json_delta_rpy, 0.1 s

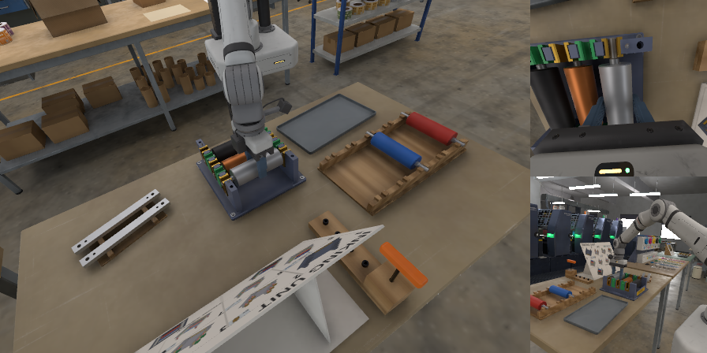R 706 -169 80, -1 0 -100, 98 19 -1, 47. Base. Camera 1176 -272 552, -66 17 -73, 35 93 -9

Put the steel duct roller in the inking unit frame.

{"arm": {"position": {"x": 0.0, "y": -0.1, "z": -2.9}, "grip": 0.34}}
